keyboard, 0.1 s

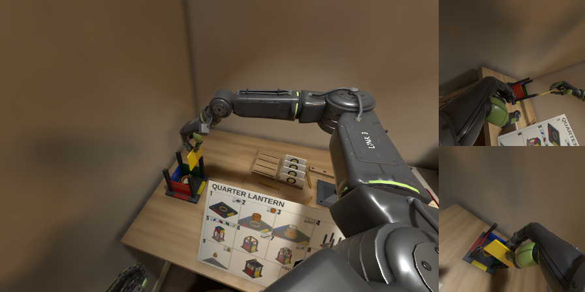R -97 416 451, -1 100 1, -95 -1 30, 0, tips 16 39 124, 24 53 125, 8 52 126, -10 43 56, -22 42 51. L -202 528 95, 62 -8 78, 75 -26 -61, 26, tips 15 -27 124, 21 -67 125, 4 -67 126, -12 -68 122, -27 -70 109. Base. Camera 680, 0 66 75, 100 0 0

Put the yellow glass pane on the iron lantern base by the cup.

R> f2 L> x1
